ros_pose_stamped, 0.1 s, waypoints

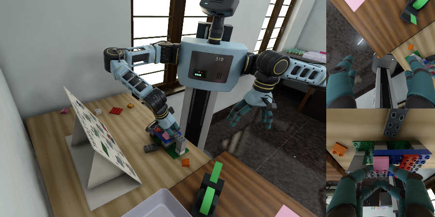R 374 -133 98, -37 30 -88, -64 -77 1, 25, tips 19 -20 130, 19 21 131, -19 5 125, -19 -5 125. L 431 150 251, -1 0 -100, 19 -98 0, 112, tips 19 66 131, 19 -66 131, -19 -66 131, -19 66 131. Base. Camera 1031 -84 624, -84 -12 -53, -19 98 8
right_pose: {position: {x: 0.3737, y: -0.1331, z: 0.0980}, orientation: {x: -0.910, y: 0.334, z: 0.233, w: 0.077}}
right_gripper: {position: 0.0248}
right_thumb: {thumb_x: 0.0185, thumb_y: -0.0195, thumb_z: 0.1303}
right_index: {index_x: 0.0186, index_y: 0.0214, index_z: 0.1308}
right_middle: {middle_x: -0.0186, middle_y: 0.0051, middle_z: 0.1254}
right_ring: {ring_x: -0.0186, ring_y: -0.0052, ring_z: 0.1255}
left_pose: {position: {x: 0.4314, y: 0.1504, z: 0.2515}, orientation: {x: -0.995, y: -0.096, z: 0.003, w: 0.001}}
left_gripper: {position: 0.1117}
left_thumb: {thumb_x: 0.0185, thumb_y: 0.0661, thumb_z: 0.1310}
left_index: {index_x: 0.0186, index_y: -0.0661, index_z: 0.1310}
left_middle: {middle_x: -0.0186, middle_y: -0.0661, middle_z: 0.1310}
left_ring: {ring_x: -0.0186, ring_y: 0.0661, ring_z: 0.1310}
base: {forward: 0.0000, left: 0.0000, turn_left: 0.000}

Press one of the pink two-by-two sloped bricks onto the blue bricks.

right_pose: {position: {x: 0.3737, y: -0.1331, z: 0.0952}, orientation: {x: -0.910, y: 0.333, z: 0.234, w: 0.076}}
right_gripper: {position: 0.0097}
right_thumb: {thumb_x: 0.0185, thumb_y: 0.0053, thumb_z: 0.1192}
right_index: {index_x: 0.0186, index_y: -0.0176, index_z: 0.1067}
right_middle: {middle_x: -0.0186, middle_y: -0.0136, middle_z: 0.1138}
right_ring: {ring_x: -0.0186, ring_y: 0.0136, ring_z: 0.1139}
left_pose: {position: {x: 0.4318, y: 0.1501, z: 0.2513}, orientation: {x: -0.995, y: -0.096, z: 0.003, w: 0.001}}
base: {forward: 0.0001, left: 0.0004, turn_left: 0.000}
